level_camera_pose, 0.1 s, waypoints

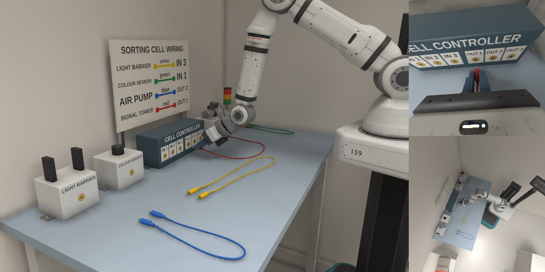R -22 365 1091, -67 63 39, 51 0 86, 11. Base. Camera 406, 0 29 96, 100 1 0
R494591523433563539551500586011 B500500500

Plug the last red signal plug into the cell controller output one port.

R492590524433563539550500586000 B501500500
